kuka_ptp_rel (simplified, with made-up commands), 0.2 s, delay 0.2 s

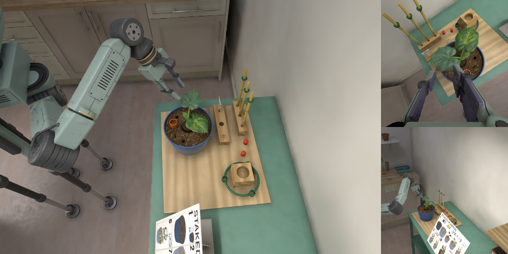R joints 76 109 -59 112 -86 98 85, 693 -139 257, 43 -19 -89, -66 -73 -17, 37. Torso joints 588. Base. Camera 637 -648 881, 9 49 -87, 97 -25 -4

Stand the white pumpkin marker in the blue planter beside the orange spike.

PTP_REL {A1 -7.41, A2 2.01, A3 -4.76, A4 -9.33, A5 0.99, A6 1.54, A7 5.37}
